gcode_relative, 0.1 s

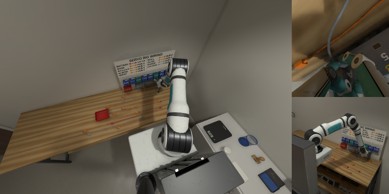R 716 -240 53, 65 0 -76, 76 0 65, 38, tips 0 28 100, 9 -5 147, 16 22 108, -15 20 107, -8 -5 148. Camera 7 162 950, 53 -18 -82, -33 -95 0

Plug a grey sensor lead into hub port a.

G91 G1 X0.5 Y0.6 Z0.6 A0.0 B0.0 C0.0 S38.0
